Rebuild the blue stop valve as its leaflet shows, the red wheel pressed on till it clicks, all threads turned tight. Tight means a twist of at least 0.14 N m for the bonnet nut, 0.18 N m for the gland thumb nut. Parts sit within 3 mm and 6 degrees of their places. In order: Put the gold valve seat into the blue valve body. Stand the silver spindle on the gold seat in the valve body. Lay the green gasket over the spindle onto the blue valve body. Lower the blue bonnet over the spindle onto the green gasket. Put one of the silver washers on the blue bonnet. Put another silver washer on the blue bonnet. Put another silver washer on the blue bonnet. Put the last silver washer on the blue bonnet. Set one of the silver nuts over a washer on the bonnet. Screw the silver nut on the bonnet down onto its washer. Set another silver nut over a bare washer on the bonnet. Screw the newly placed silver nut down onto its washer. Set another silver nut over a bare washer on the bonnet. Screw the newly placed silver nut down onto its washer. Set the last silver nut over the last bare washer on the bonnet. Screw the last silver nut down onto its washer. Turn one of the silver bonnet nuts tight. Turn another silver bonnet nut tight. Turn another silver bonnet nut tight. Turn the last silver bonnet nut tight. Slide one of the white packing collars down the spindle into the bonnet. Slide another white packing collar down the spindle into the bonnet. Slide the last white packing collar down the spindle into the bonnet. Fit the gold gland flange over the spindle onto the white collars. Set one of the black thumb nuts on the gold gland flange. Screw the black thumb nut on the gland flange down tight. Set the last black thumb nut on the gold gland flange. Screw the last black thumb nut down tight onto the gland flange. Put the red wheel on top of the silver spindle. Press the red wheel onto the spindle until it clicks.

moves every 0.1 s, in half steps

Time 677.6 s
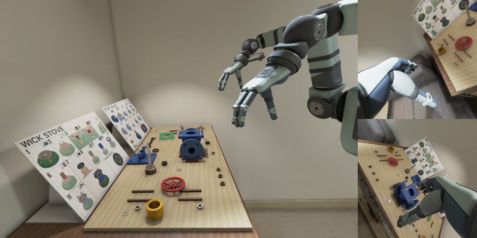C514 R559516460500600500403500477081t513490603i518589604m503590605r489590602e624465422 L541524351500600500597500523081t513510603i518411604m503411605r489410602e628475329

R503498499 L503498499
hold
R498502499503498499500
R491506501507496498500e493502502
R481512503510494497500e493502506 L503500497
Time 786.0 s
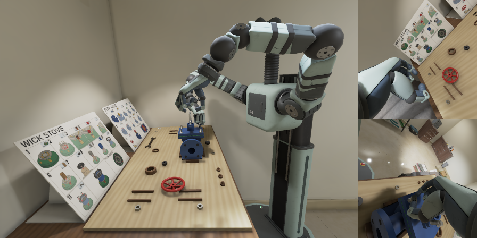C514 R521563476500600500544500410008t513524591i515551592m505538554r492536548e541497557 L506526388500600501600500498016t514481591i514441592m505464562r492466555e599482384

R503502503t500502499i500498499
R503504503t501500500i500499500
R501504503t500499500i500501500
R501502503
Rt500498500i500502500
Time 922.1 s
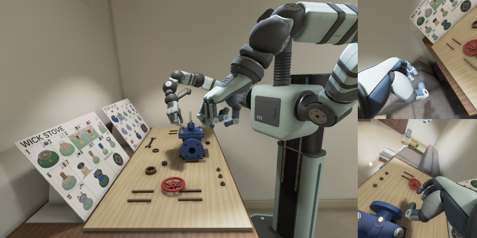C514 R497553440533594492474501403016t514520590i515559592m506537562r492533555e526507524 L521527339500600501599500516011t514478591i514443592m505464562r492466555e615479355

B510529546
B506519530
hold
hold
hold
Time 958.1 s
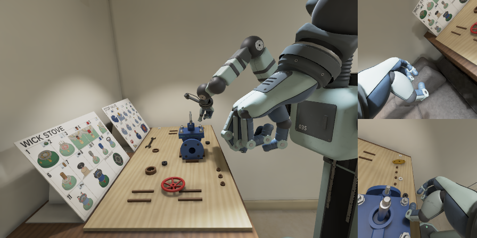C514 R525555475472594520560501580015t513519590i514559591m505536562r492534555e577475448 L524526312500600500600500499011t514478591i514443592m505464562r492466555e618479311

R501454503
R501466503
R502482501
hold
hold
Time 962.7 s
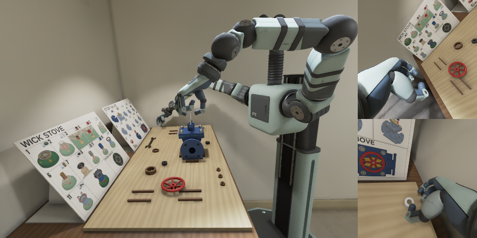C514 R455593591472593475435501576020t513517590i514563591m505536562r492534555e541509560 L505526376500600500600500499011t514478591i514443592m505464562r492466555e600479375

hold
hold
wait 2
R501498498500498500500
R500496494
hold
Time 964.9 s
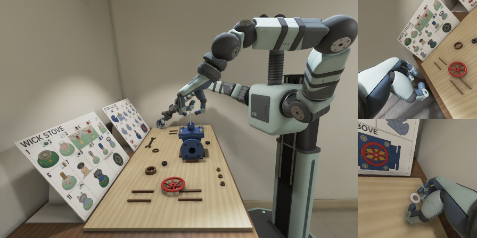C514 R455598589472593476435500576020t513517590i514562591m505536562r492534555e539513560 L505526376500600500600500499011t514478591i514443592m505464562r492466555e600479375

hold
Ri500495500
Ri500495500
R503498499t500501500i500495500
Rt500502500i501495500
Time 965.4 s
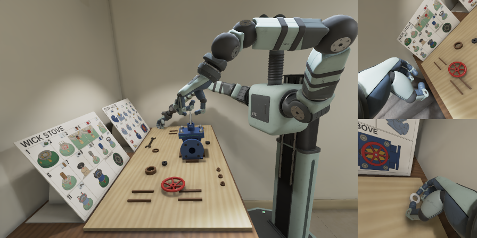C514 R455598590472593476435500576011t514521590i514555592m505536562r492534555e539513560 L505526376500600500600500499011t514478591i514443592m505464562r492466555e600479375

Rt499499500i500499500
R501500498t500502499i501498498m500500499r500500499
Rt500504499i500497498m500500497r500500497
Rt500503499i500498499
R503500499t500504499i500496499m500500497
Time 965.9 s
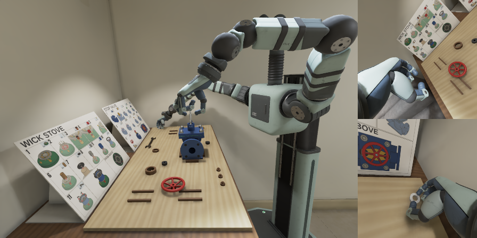C514 R454599589472593476435500576010t514523590i515554591m505536560r492534553e539514560 L505526376500600500600500499011t514478591i514443592m505464562r492466555e600479375

Ri501495499m500500497r500500498
Ri501494498r500500498
Rm500500497r500500498
hold
Rm500500497r500500498
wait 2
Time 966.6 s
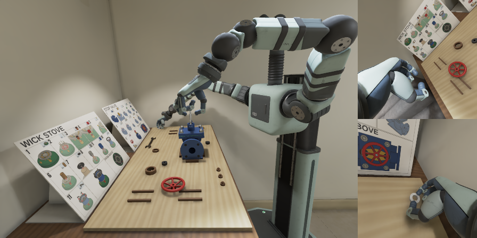C514 R454598589472593476435500576010t514523590i515554592m505536554r492534549e539514560 L505526376500600500600500499011t514478591i514443592m505464562r492466555e600479375

R503484499m500501499r500501499
R503466499
R506452491499496502500t501504498i501494498r500501499
R513446479499492502500
R526446450500484500500
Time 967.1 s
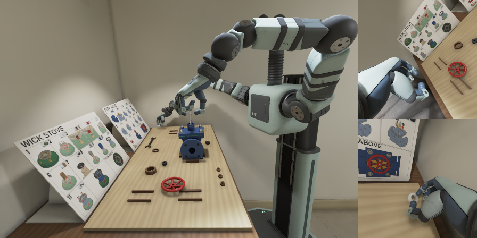C514 R455590587472592475433500574009t515523590i515553592m505537553r492535548e542506560 L505526376500600500600500499011t514478591i514443592m505464562r492466555e600479375

R539450419500474500500m500501500r500501499
R546448400500468500500t500503499i501496498 L503500497
R550446395500466500500t500502499m500500502r500501501
R551446393500464500500r500500502
R551448393500464500500t500503498i500495498
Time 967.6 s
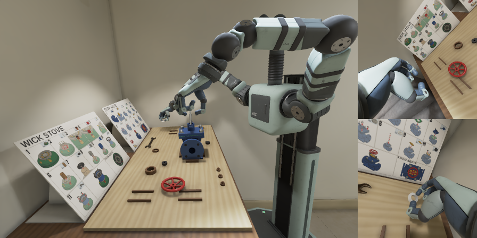C514 R467576561480593468414499551009t515523591i515553592m505538554r492536548e553487555 L505526376500600500600500499011t514478591i514443592m505464562r492466555e600479375

R550448391500464500500t500504498
R549448393501464498500i501494498m500500499r500500499
R549448393499464497500
R549448393498464499500i501495498
R551448393500464500500t500502499i500496498
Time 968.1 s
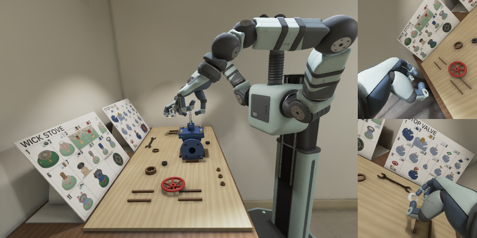C514 R481562531492593463402500520009t514524591i515553592m505537554r492536548e565474547 L505526376500600500600500499011t514478591i514443592m505464562r492466555e600479375

R551448393500464500500m500500501r500500501
R549448393498464499500m500500502r500499502
R548448394498464499500m500500503
R549448393500464500500
R548448394500464500500e527478442
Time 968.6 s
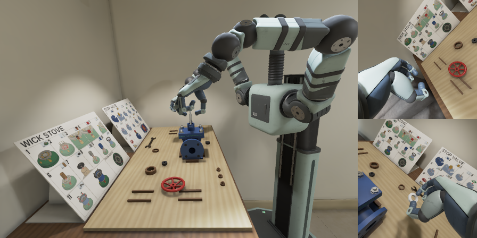C514 R495548501505593463401499486009t514524591i515553592m505537556r492535550e576467539 L505526376500600500600500499011t514478591i514443592m505464562r492466555e600479375

R548450396498466499500e525478387
R546452400499468497500e523488361
R542466411501472498500i501496498e517500393
R534482425500478500500t501503499i501495498m500500499e507504434
R521502452497486501500t501504498m500500498r500501499e498506462
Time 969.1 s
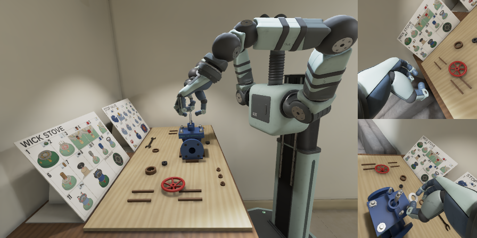C514 R506538475515593467409500459009t514523591i515553592m505537557r492535550e582464511 L505526375500600501600500499011t514478591i514443592m505464562r492466555e600479375

R510518476t500502499i500496498
R504518491m500499500
R503506497r500500501
Rm500500501r500499501
Ri500497499m500500501
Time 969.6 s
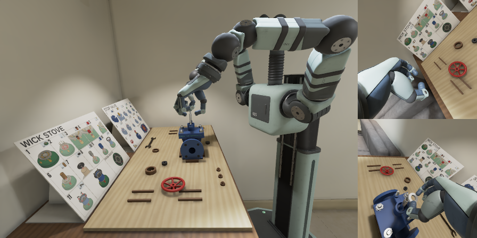C514 R507541472516593466410500457009t514523591i515553592m505537556r492535550e582465508 L505526376500600500600500499011t514478591i514443592m505464562r492466555e600479375

hold
R500500504
R497498503
R490492504
R488488504
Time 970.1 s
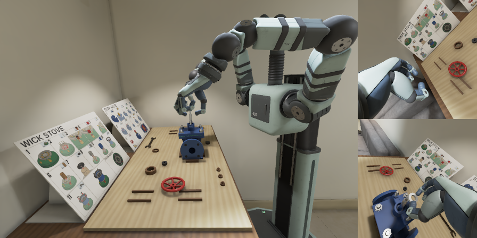C514 R506540472516593466410500457009t514523591i515553592m505537557r492535550e581465509 L505526376500600500600500499011t514478591i514443592m505464562r492466555e600479375

hold
hold
hold
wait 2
R502500505
hold
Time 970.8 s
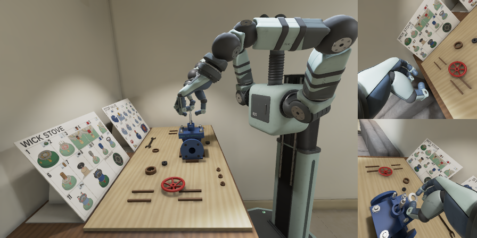C514 R505539472516593466410499457009t514523591i515553592m505537557r492535550e580465509 L505526376500600500600500499011t514478591i514443592m505464562r492466555e600479375

hold
hold
Re495498513
R501500503e492494542
Re489496567
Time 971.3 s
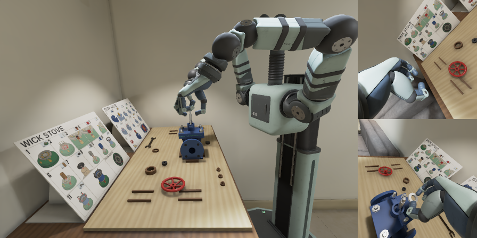C514 R505540472516593466410500457009t514523591i515553592m505537557r492535550e580464513 L505526375500600500600500499011t514478591i514443592m505464562r492466555e600479375

Re488500575
R503498503e484504573
Re480508572
Re475514568
Re472520564
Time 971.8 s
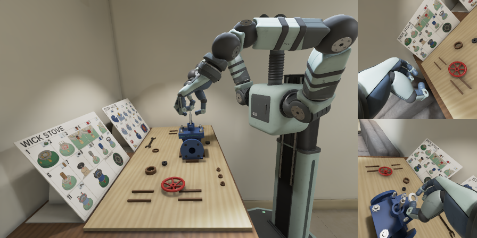C514 R505540472516593466410500457009t514523591i515553592m505537557r492535550e576466533 L505526376500600500600500499011t514478591i514443592m505464562r492466555e600479375

R502498501e471526562
Re468530558
Re466532553
Re464536548
R502498501e461540543
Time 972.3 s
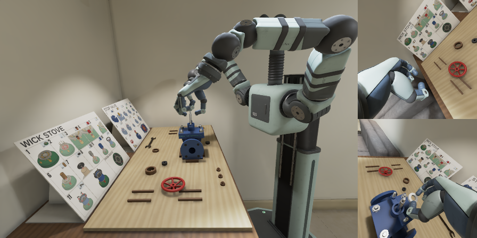C514 R505539472516593466410500457009t514523591i515553592m505537557r492535550e568474549 L505526376500600500600500499011t514478591i514443592m505464562r492466555e600479375

Re461542538
Re461542532
R504500500503500503500e465536523
R509500495508500507500e483512500
R514500491513500511500
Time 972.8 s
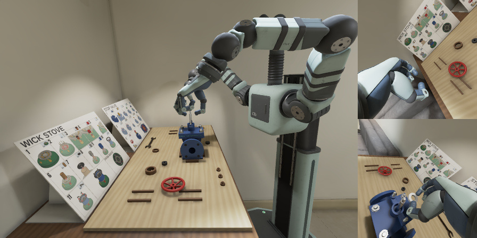C514 R506540472514594468409499457009t514523591i515553592m505537557r492535550e560482556 L505526376500600500600500499011t514478591i514443592m505464562r492466555e600479375

R518498488515500512500
R515498489513500511500
R512502492510500508500
R506502496507500505500
R504504500
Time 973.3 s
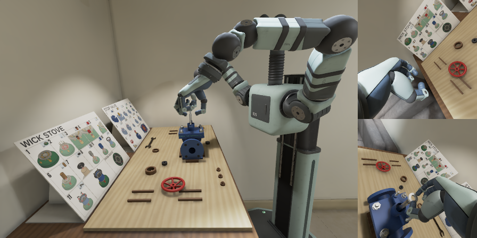C514 R508540470505597478410495457009t514523591i515553592m505537557r492535550e562477550 L505526376500600500600500499011t514478591i514443592m505464562r492466555e600479375

R504506501e488510504
R503510503
R501512503
R502514501
R502518501
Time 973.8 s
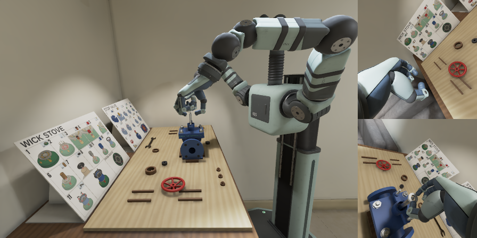C514 R509543470505597478410496457009t514523591i515553592m505537557r492535550e560479551 L505526376500600500600500499011t514478591i514443592m505464562r492466555e600479375

R502522501
R502526501
R504530501
R504532501
R502528501
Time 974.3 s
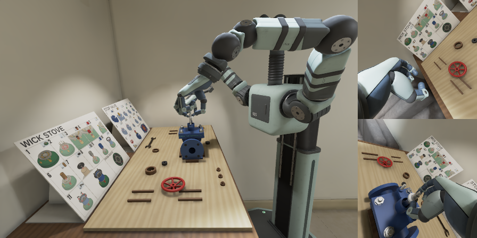C514 R509551470505598478410495457009t514523591i515553592m505537557r492535550e557481550 L505526376500600500600500499011t514478591i514443592m505464562r492466555e600479375

R502526501
R502520501
R501512503
R503506503
hold
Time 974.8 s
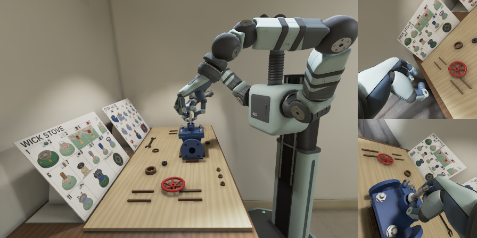C514 R509556470505598479410496457009t514523591i515553592m505537557r492535550e555483550 L505526376500600500600500499011t514478591i514443592m505464562r492466555e600479375

hold
R502500501t501501499
R502502501t500501500i500499500
R502502501t500499500i500501500
R502502501
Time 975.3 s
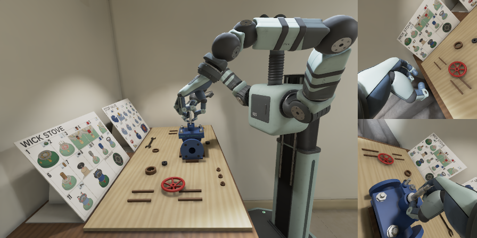C514 R509556470505598479410496457009t515523591i515553593m505537557r492535550e555483550 L505526376500600500600500499011t514478591i514443592m505464562r492466555e600479375

Rt500498500i500502500
Rt499496500i499505500m500500503r500499502
Rt499494500i499507499m500500504r500499504
Rt499496500m500500504
Rm500500503r500500503
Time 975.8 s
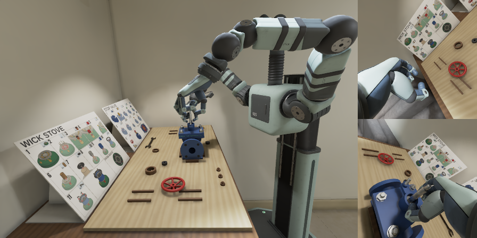C514 R509557470505598479410496457018t514518591i514560592m505537560r492534553e554483550 L505526376500600500600500499011t514478591i514443592m505464562r492466555e600479375

Rr500500502
R501496503
R498482506
R496468509
R496458516
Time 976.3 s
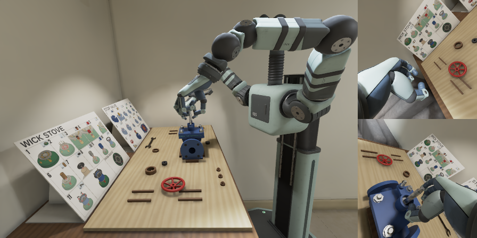C514 R508552471505598479410496457019t513517591i514561591m505536562r492534555e556482551 L505526376500600500600500499011t514478591i514443592m505464562r492466555e600479375

R494454521
R494450519
R497448514
R502454507
R501466503
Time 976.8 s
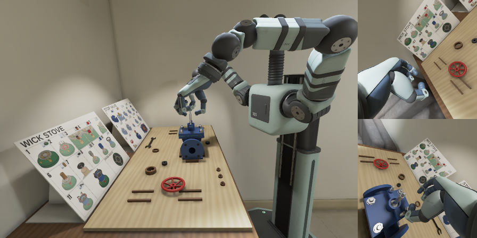C514 R507539475505597478410495457019t513517591i514561591m505537562r492534555e562480554 L505526376500600500600500499011t514478591i514443592m505464562r492466555e600479375

R502482501
R502494501
hold
hold
B500502497
B498507487
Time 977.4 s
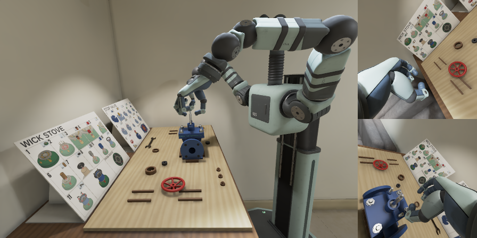C514 R506538475505597478410496457019t513517591i514561591m505537562r492534555e563479554 L505526376500600500600500499011t514478591i514443592m505464562r492466555e599479375

B496515472
B495522458
B494528446
B493532437
B493536431
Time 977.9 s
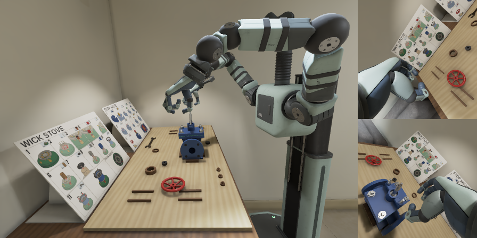C514 R513538483502597478404495473019t513517591i514561591m505537562r492534555e582479552 L495526386500600500598500482011t514478591i514443592m505464562r492466555e588479369

B493537429
B493537429
B493535432
B494531439
B495526448
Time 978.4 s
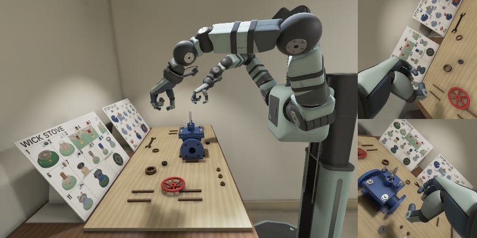C514 R526538493496597478400496499019t513517591i514561591m505537562r492534555e610479542 L483526404500600500590500457011t514478591i514443592m505464562r492466555e568479364

B496521460
B497514473
B498506488
hold
hold
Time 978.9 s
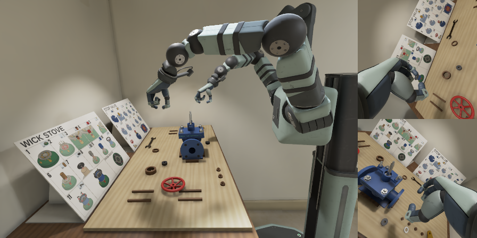C514 R530538496494597479400496508019t513517591i514561591m505537562r492534555e619479537 L479526411500600500586500450011t514478591i514443592m505464562r492466555e561479364

hold
hold
hold
R503508503500506500500t500499500i500501500
R504520510497514501500
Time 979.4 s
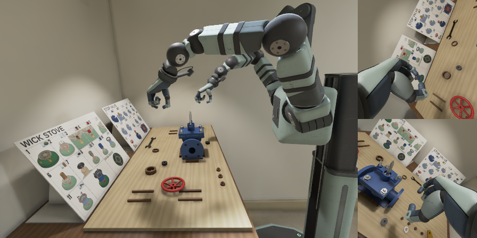C514 R530539497494597479401496509019t513517591i514561591m505537562r492534555e619479538 L480526411500600500586500450011t514478591i514443592m505464562r492466555e561479364

R503538520495526502500i500501500
R504552527495538502500
R504566534495548502500
R502574538492554503500
R504578538492556503500
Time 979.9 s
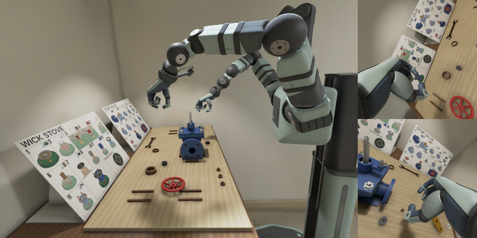C514 R530554505483596477411495545020t513516591i514562592m505537562r492534555e613480537 L480526412500600500586500450011t514478591i514443592m505464562r492466555e561479364

R504580538492556503500
R504580538492556503500
R504578538492556503500
R504576538492556503500e422532469
R503574536492554503500e423542472
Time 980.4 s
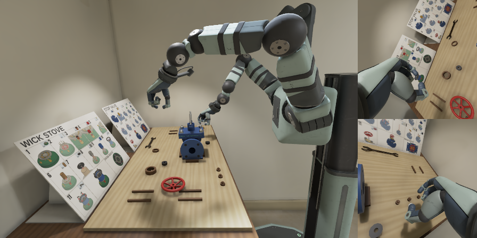C514 R530576515470594483446498584020t513516591i514562592m505537562r492534555e595485529 L480526411500600500586500450011t514478591i514443592m505464562r492466555e561479364

R503566531494544504500
R501556524497530503500
R502546518497516501500
R501536513
R501520509
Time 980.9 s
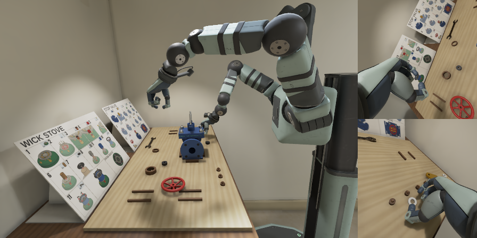C514 R530591522465593488468500595020t513516591i514562592m505537562r492534555e584494526 L480526411500600500586500450011t514478591i514443592m505464562r492466555e561479364

hold
hold
hold
R503508503
R503520508
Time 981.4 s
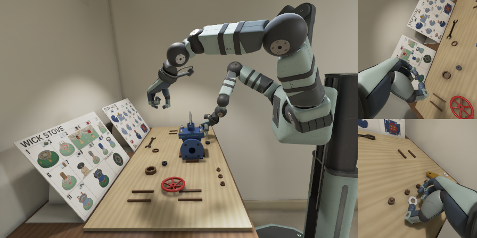C514 R530593523465593488468500595020t513516591i514562592m505537562r492534555e583495526 L480526411500600500586500450011t514478591i514443592m505464562r492466555e561479364

R502524507
R502522505
R504518501
R503512499
hold
